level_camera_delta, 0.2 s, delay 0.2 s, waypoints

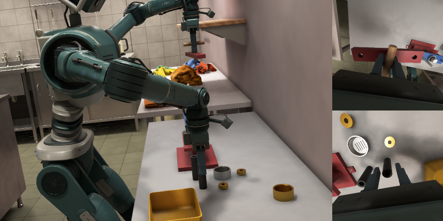R 58 430 1081, -1 100 0, 0 0 -100, 41. L 103 127 1630, -1 100 0, 0 0 -100, 22. Base. Camera 496, -2 22 97, 99 11 0

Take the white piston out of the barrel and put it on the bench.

R500488500499500500501 L501499500500500500478 B500500500
